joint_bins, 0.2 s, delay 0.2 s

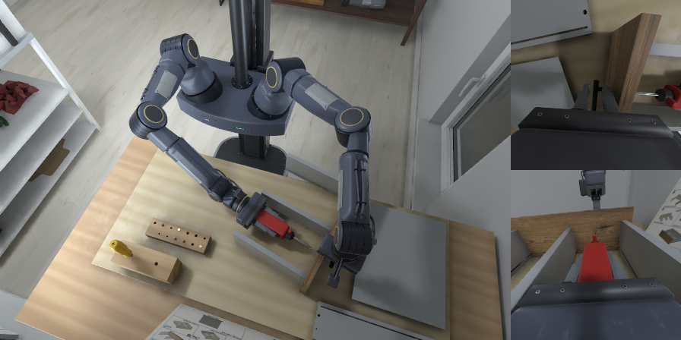R joints -10 91 31 70 107 29 1, 529 313 78, 27 96 -11, 96 -27 1, 42. L joints 43 63 59 41 -71 89 -24, 593 502 111, 0 2 -100, -25 -97 -2, 23. Torso joints 559. Base. Camera 854 363 988, -48 -17 -86, -31 95 -2

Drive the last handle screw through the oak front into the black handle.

128 128 128 128 128 128 128 74 128 128 128 128 128 128 128 53 128 128 128 128
